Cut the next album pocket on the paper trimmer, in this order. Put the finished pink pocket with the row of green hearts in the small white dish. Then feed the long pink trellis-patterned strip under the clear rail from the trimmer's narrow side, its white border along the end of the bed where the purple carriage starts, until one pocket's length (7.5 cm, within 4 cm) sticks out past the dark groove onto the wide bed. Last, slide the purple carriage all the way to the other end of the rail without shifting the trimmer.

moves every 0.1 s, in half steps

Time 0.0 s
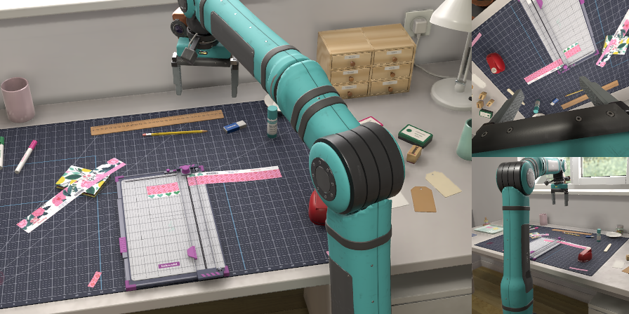C540 R484740584500600500400500509110

R501498498500500500460
R495506496500510500460
R485518494500524500460
R472532491500536500476
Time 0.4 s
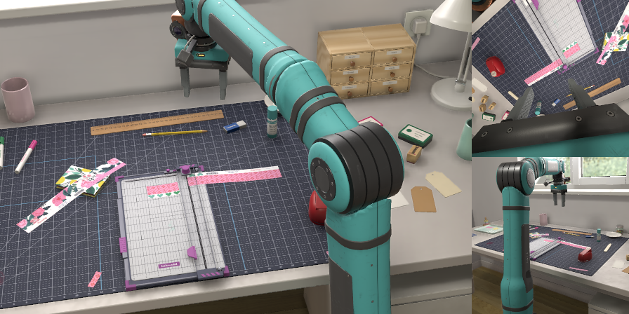C540 R483742584500600500401500517062

R462544491500542500500
R456552489502544501500
R453556490502544501500
R454558488500546500500
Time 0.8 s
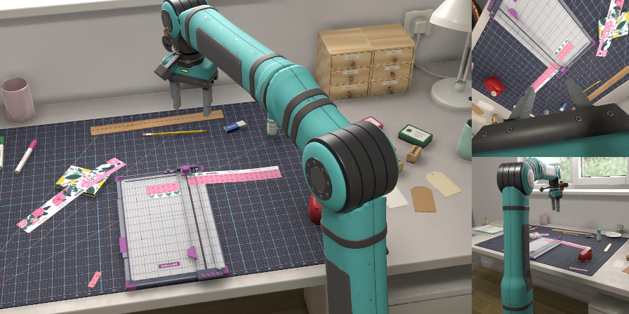C540 R476750583500600500408500539062

R454560488500544500500
R456562489500544500500
R457562491502544501500
R460562490502546501500
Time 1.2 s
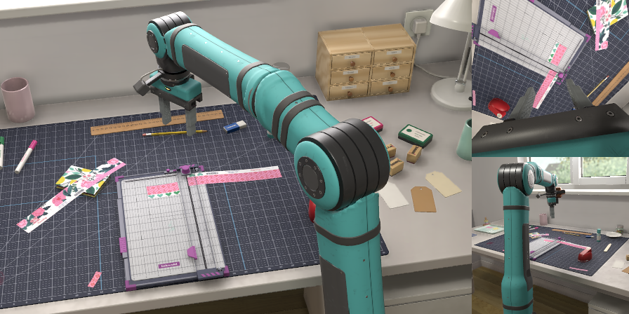C540 R468761582500600500421500561062

R460564490499546502500
R464564491499544502500
R466568492500544500500
R469568492500544500500
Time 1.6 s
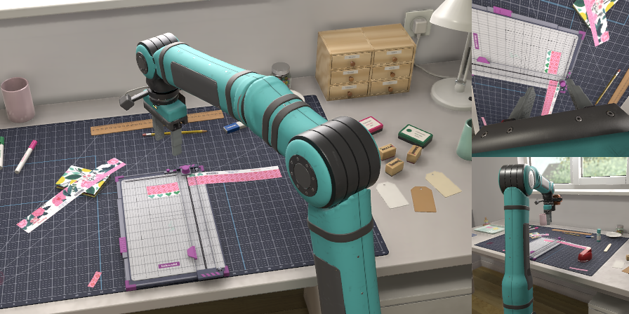C540 R461772580500600500440500580062

R473570493500544500500
R479568494502544501500
R485566494502544501500
R491558496502538501500
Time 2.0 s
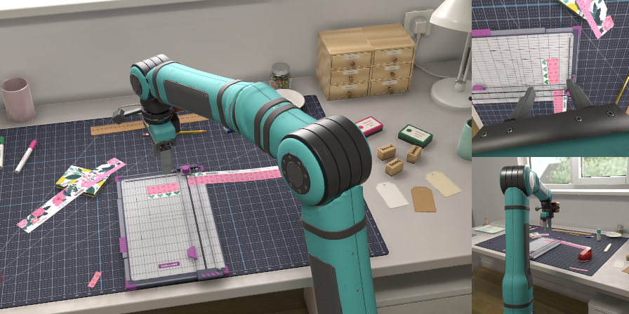C540 R457786580500600500466500594062

R495546496500528500500
R498532499500516500500
R500518497
hold
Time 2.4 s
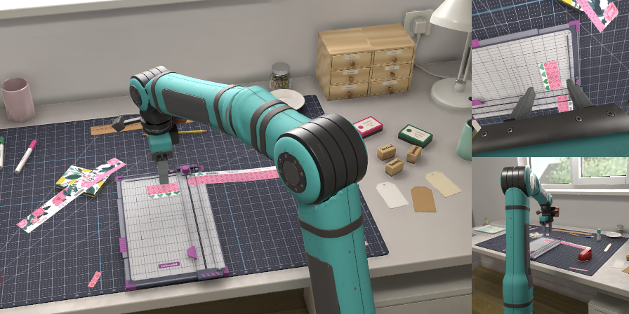C540 R456792579500600500476500597062

hold
R501498498
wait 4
R504494498
hold
hold
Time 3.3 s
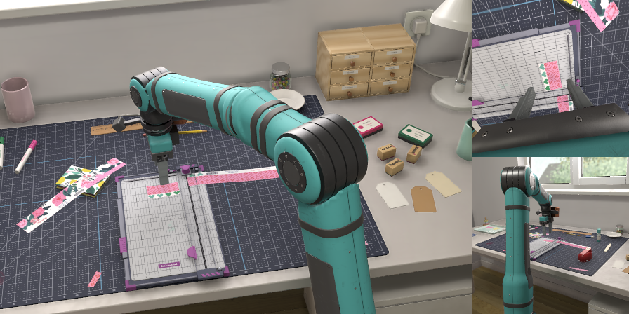C540 R456792579500600500476500597062

hold
R501502498
R501524498
R501550498500502500500
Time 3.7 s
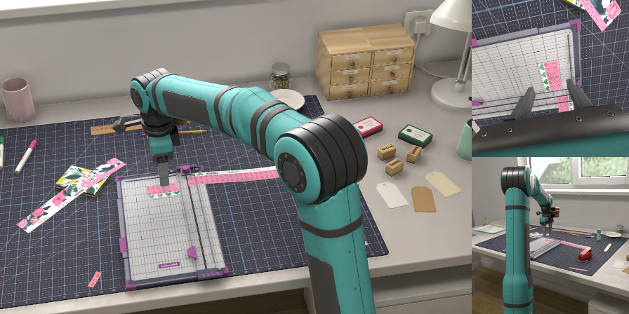C540 R456794579500600500476500597062

R501564498
R501560498
R501544498
R501528498
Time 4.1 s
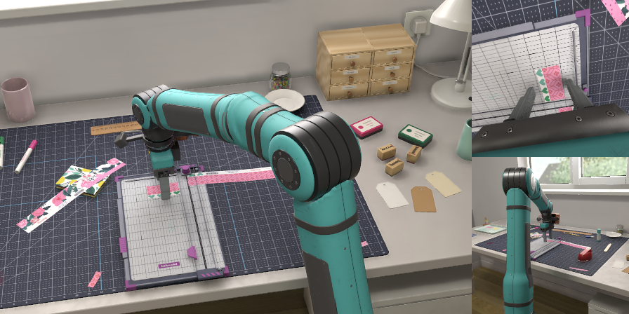C540 R456804579500600500477500597062

R501512498
hold
hold
R501498498
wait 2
R501498498500500500478
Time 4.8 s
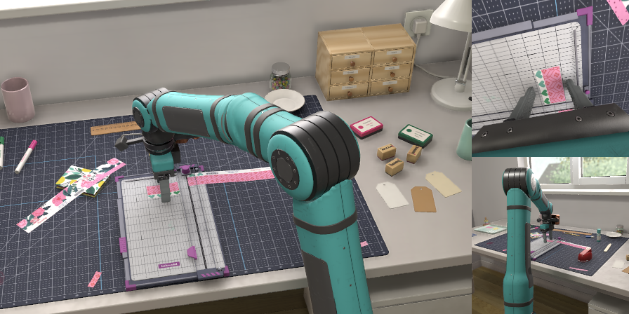C540 R456806579500600500477500597062

R501496498
hold
hold
hold
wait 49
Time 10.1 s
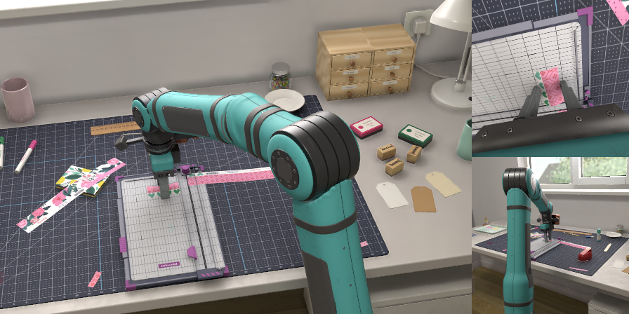C540 R456805579500600500477500597040

R503468500
R506436505
R518404516
R531392533
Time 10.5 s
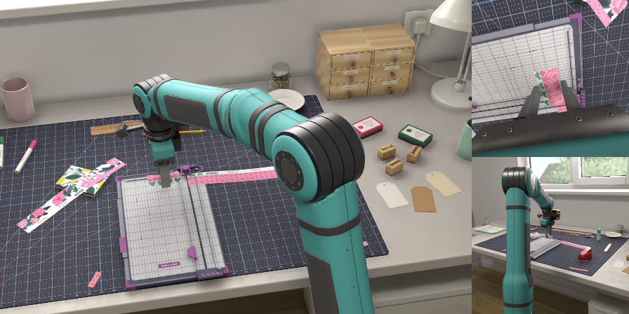C540 R457797580500600500477500597040

R549402554
R562422574500502500500
R576448589
R583470596
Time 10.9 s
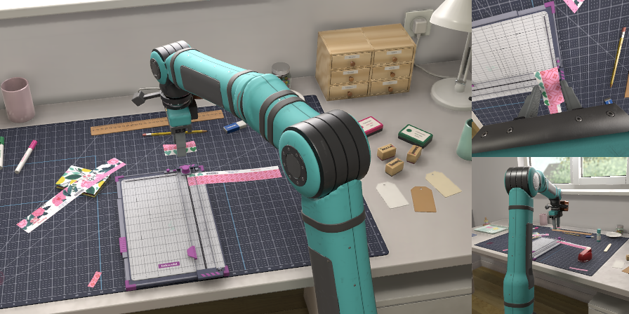C540 R468783594500600500477500597040

R586486599
R588494600
R588498600500502500500
R586498602
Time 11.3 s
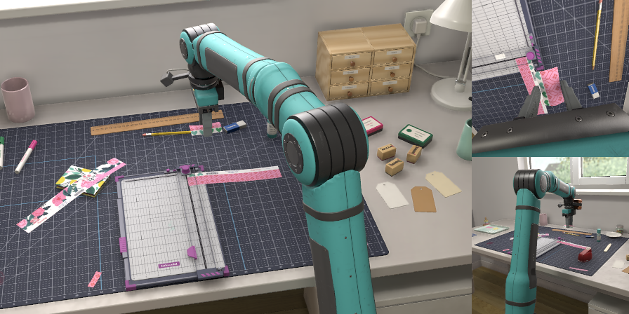C540 R481782609500600500478500597040

R586496602
R586496602503502500500
R588496600
R588498600
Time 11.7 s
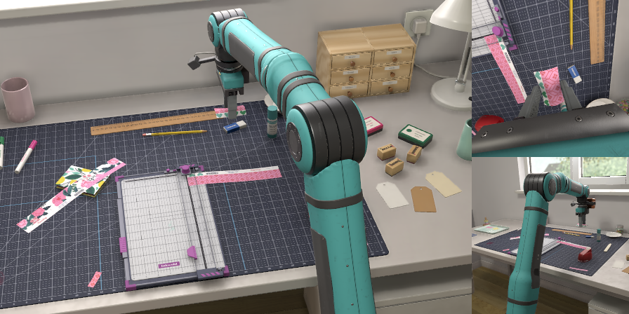C540 R497782629500600500479500598040

R588498600501502498500
R585498600
R585496600500502500500
R588498600
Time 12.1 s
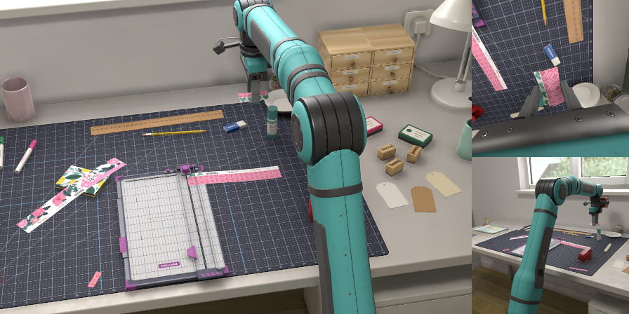C540 R512782646500600500480500598040

R588500600
R586506599
R581522595
R574542585
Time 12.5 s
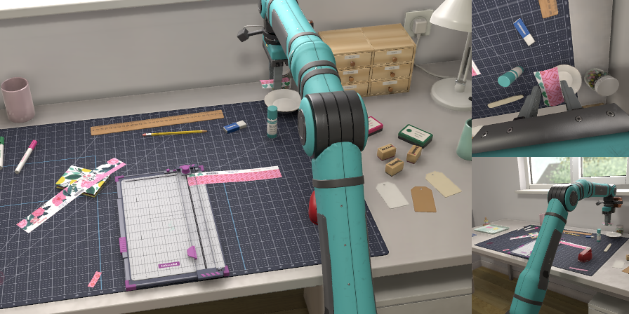C540 R526784663499600499480501598040

R555560561
R535564536
R515544514
R505522504
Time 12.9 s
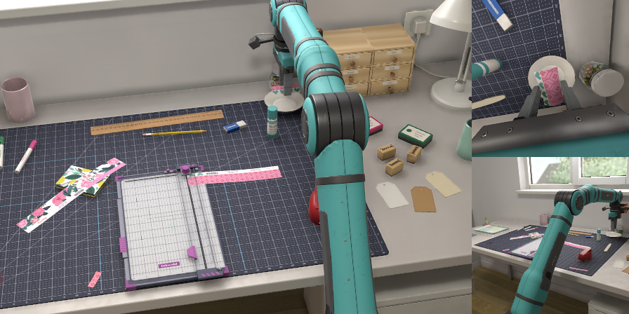C540 R532794670500600499480500598040

hold
R501498498
hold
hold
R501522498
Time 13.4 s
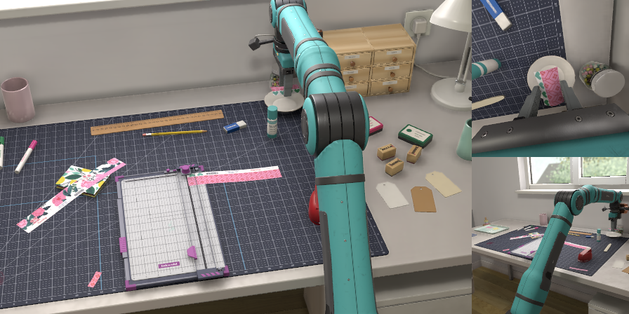C540 R532794670500600500480500598040

R501546498
R500556500
R500546500
R500524497
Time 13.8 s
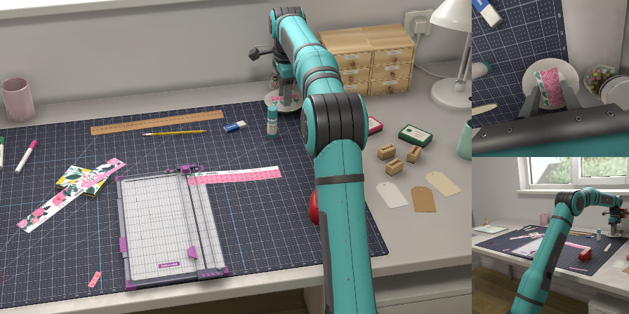C540 R532803670500600500480500598040

hold
hold
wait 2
R501498498500502500510
hold
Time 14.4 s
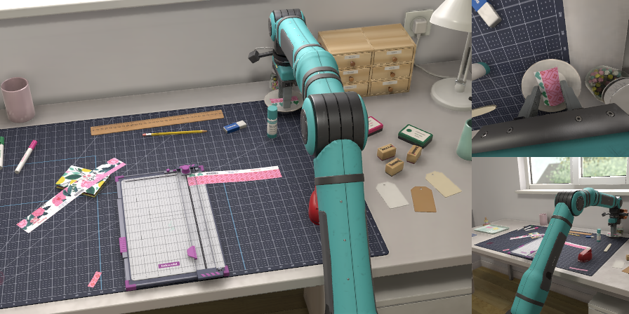C540 R532804670500600500480500598040

hold
hold
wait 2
R501466498
R502434497
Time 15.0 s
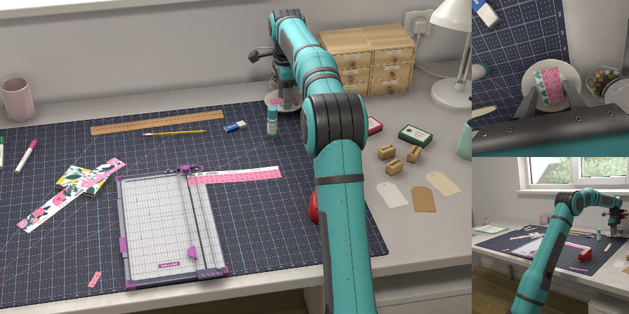C540 R532803670500600500481500598050

R501396486
R498382466
R493390435
R490412403
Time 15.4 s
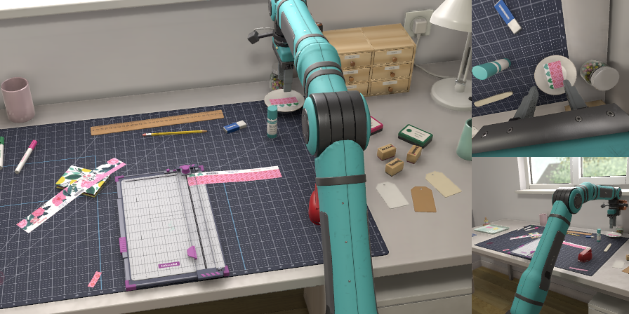C540 R531788667500600500481500598050

R487448376
R487472363
R486490358
R486496358
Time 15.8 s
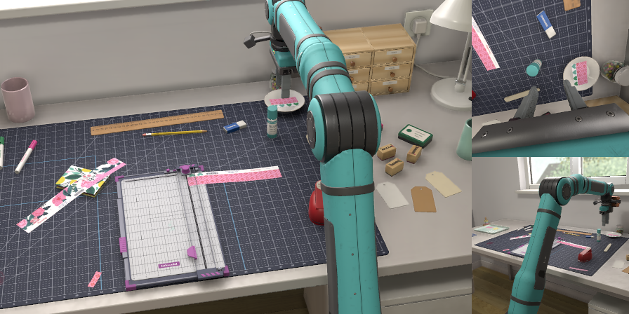C540 R529779647500600500481500598050

R486498358
R485498356
R485504359
R485516362
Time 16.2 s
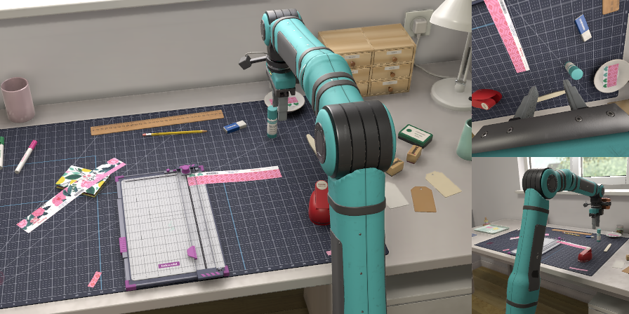C540 R526780620500600500481500598050

R488546379
R490574400
R494590434
R497584460500500500500
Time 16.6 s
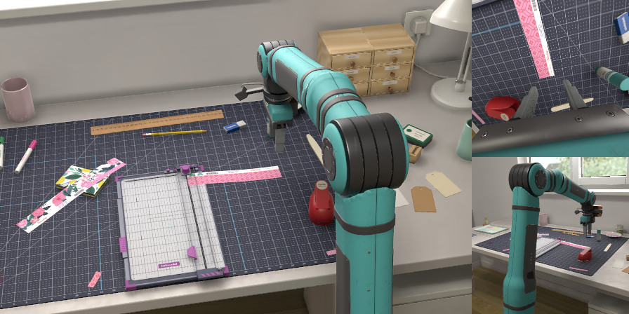C540 R524790602500600500481500598050

R499556482
hold
hold
R501498498
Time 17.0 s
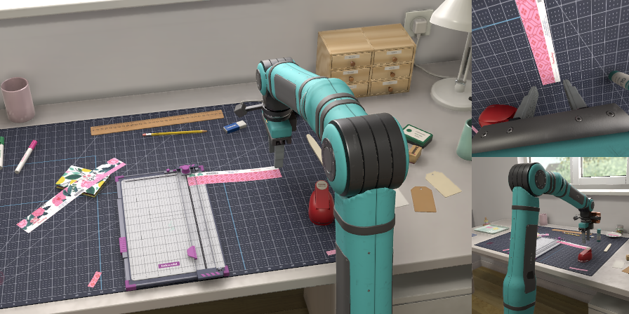C540 R523798600500600500481500598050

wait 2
R501520498500500500462
R500542497
R498556499
R498550499
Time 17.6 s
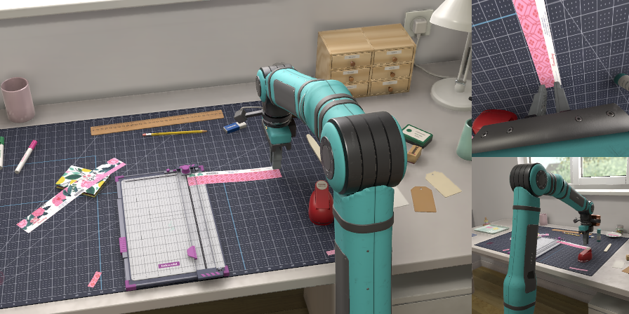C540 R523804600500600500481500598012

R500536497
R498522496
R485510494
R469506492
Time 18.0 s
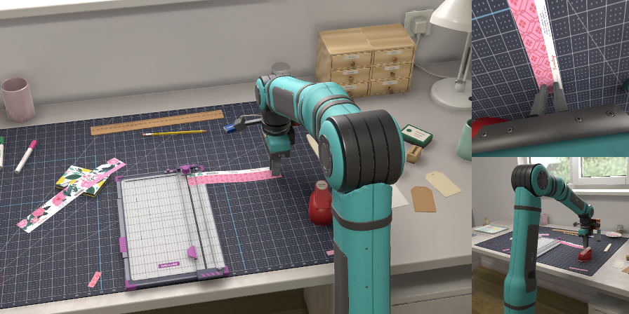C540 R523808600500600500481500598012

R451506489
R442506487
R438506486
R438506486
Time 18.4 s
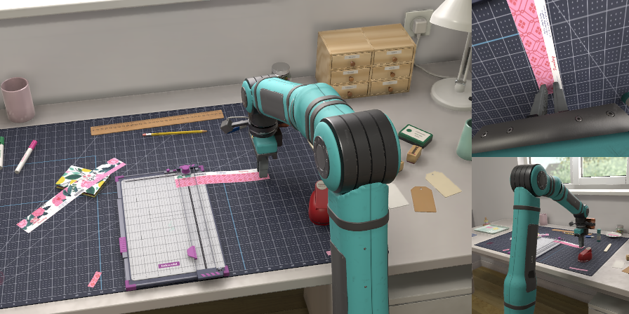C540 R514808598500600500481500598012

R441506486
R447506488
R463506490
hold
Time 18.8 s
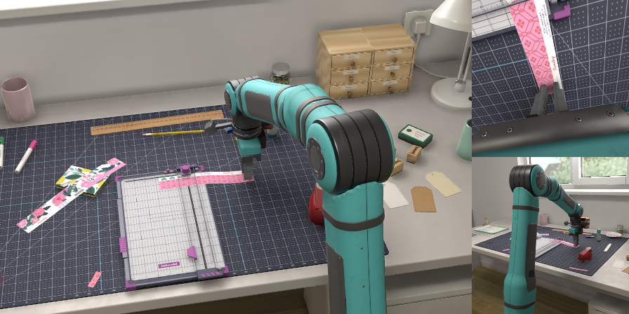C540 R505808596501600500481500598012

hold
hold
hold
R497478498
R494450498
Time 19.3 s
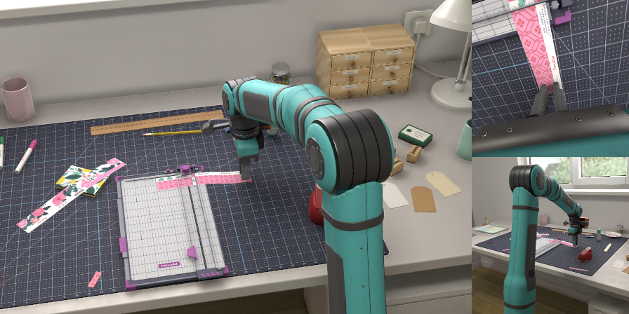C540 R504808596500600500481500598012

R474422498
R451418496
R421442496
R401470496
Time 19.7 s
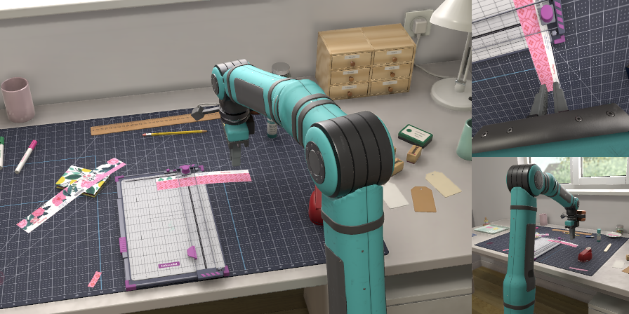C540 R497796596500600500481500598012

R388492497
R387500498
R400502498
R418502496
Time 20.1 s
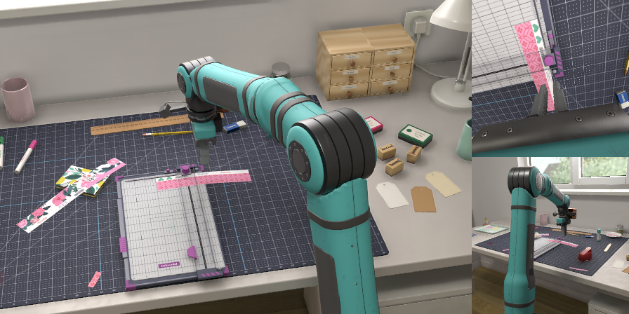C540 R478796596501600500481500598012

R448502496
R472498497
hold
hold
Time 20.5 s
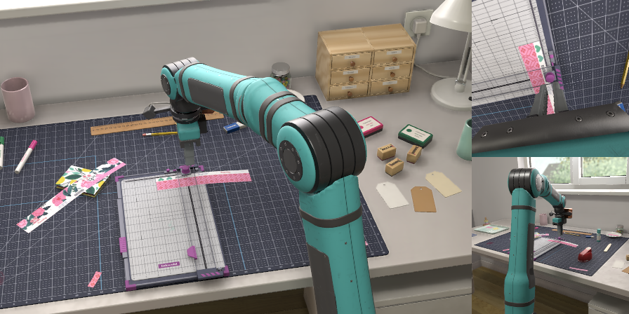C540 R471796596500600500481500598012

hold
R490512497500500500522
R480524497
R478534496
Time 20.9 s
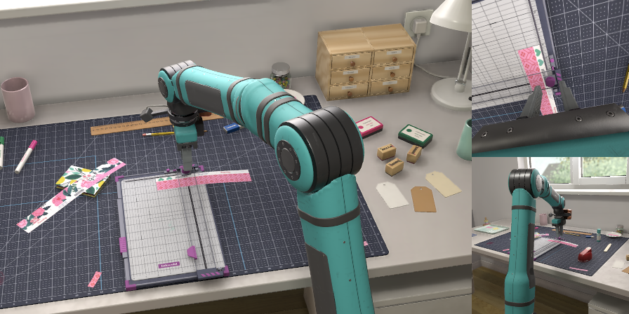C540 R469798596500600500481500598034

R487530498
R495518496
hold
R501500498
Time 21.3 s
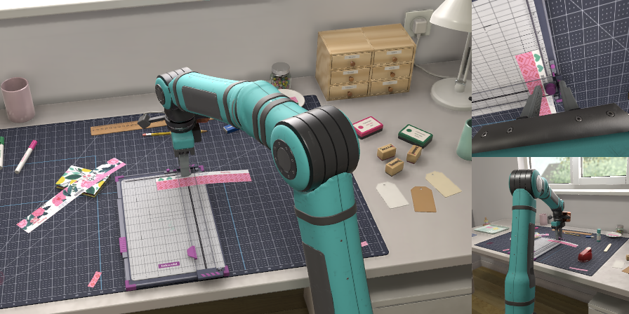C540 R468802596500600500481500598034

hold
hold
R501498498500500500466
hold
hold
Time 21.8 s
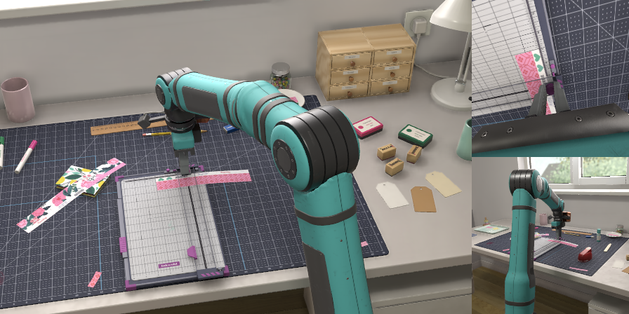C540 R468802596500600500481500598015

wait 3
R501502498
R501512498
R503516490
R506516472
R512518447
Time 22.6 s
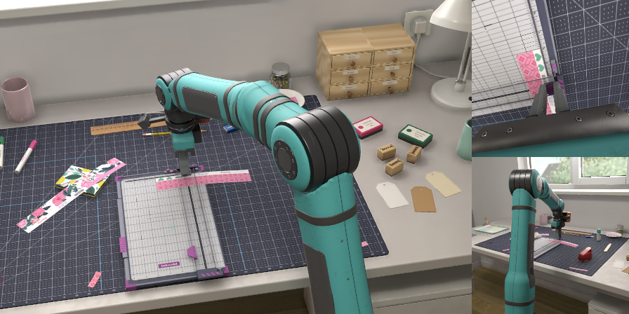C540 R468802595500600500481500598014

R517518420
R521516401
R524516391
R525516386
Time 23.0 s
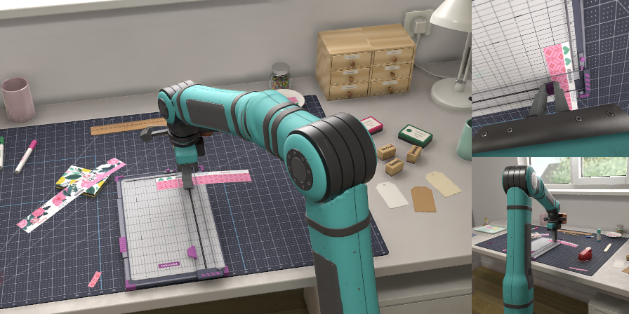C540 R471803580500600501481499598014

R524516383499498502500
R524516383
R524516383
R524516383
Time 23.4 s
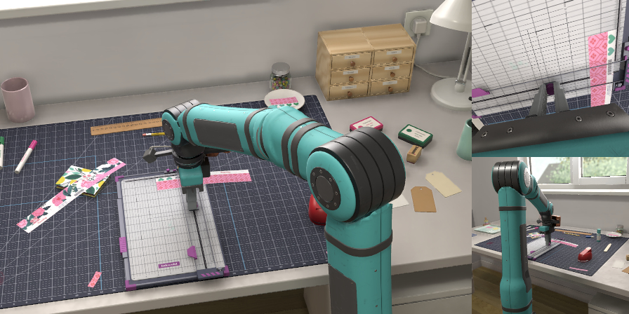C540 R474803561500600501481499598014

R524516383
R524516383
R524518383
R523518385
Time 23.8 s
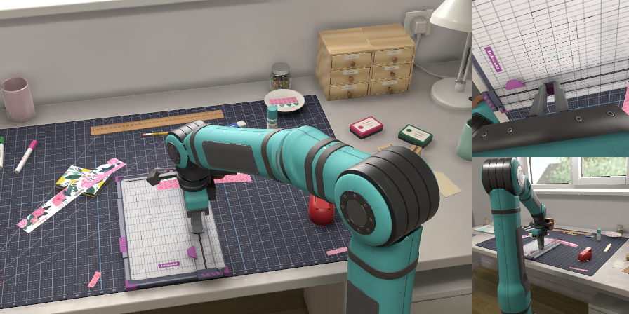C540 R478803545500600501481499598014

R523518385
R522518394
R520518406
R516518425
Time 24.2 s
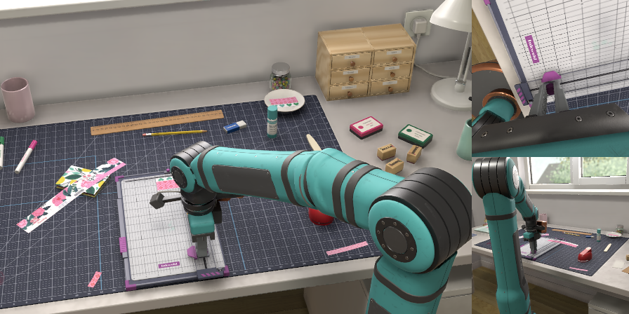C540 R482803525500600501481499598014

R511518446
R507514468
R504506485
R502502494
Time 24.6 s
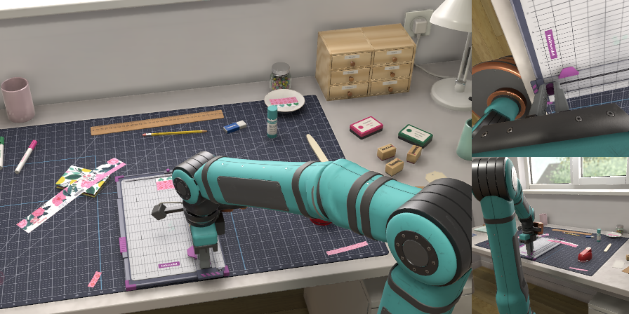C540 R483803518500600501481499598014

hold
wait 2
R501500496498498499540
R500496497
R500478497
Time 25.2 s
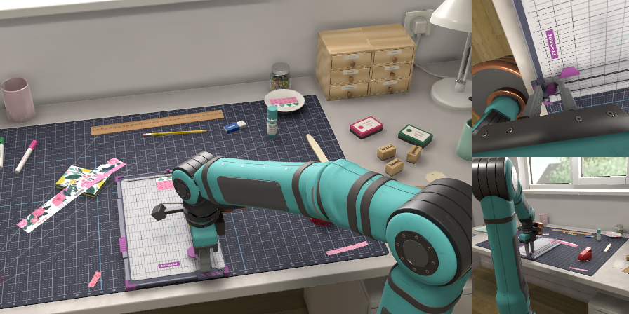C540 R483803518500600501481499598032

R501454498
R502428497
R502412497
R501406498
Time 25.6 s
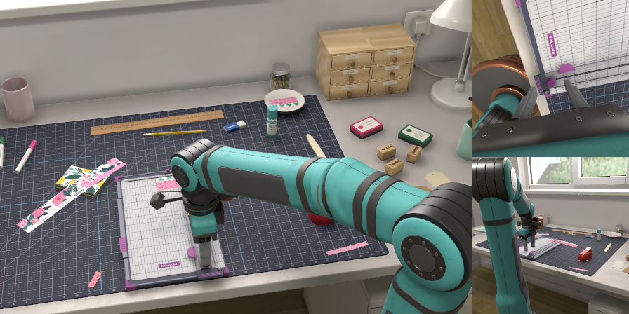C540 R483793518500600500480500598054

R501414498
R501442498
hold
hold
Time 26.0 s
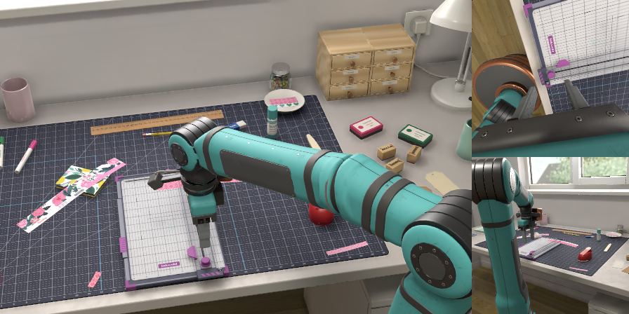C540 R483782518500600500480500598054

hold
hold
hold
hold
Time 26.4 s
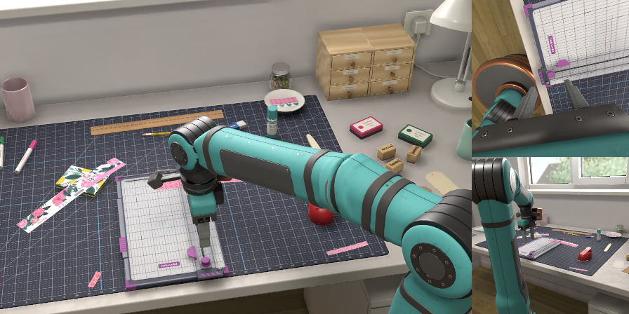C540 R483782518500600500480500598054

hold
hold
hold
hold
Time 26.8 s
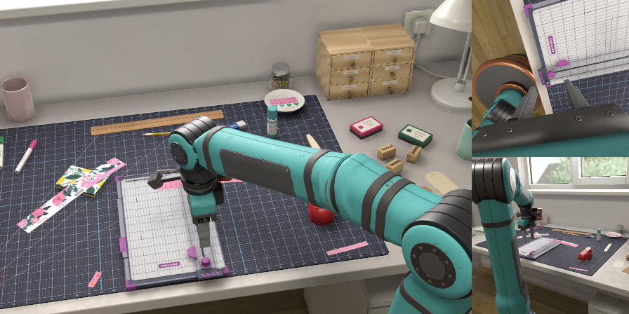C540 R483782518500600500480500598054

done
